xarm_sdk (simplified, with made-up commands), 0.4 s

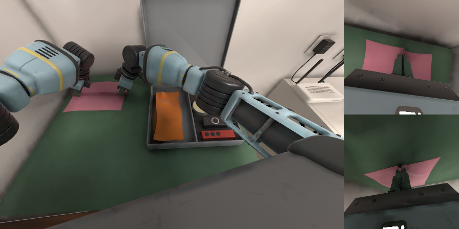R 674 103 17, 13 54 -83, -97 24 1, 3. L 723 298 17, 13 53 -84, 97 -23 0, 3. Base. Camera 213 -20 415, 56 -15 -81, -27 -96 0
right.set_servo_cartesian([674.2, 103.4, 16.9, 179.6, 33.5, -104.3])
right.set_gripper_position(25)
left.set_servo_cartesian([723.0, 297.6, 16.6, -179.9, -33.1, 76.5])
left.set_gripper_position(23)
base.move(0.0, 0.0, 0.0)

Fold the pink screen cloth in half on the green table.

right.set_servo_cartesian([679.4, 75.9, 58.5, 184.7, 31.0, -102.1])
right.set_gripper_position(3)
left.set_servo_cartesian([726.6, 271.4, 58.2, -181.0, -30.6, 77.0])
left.set_gripper_position(16)
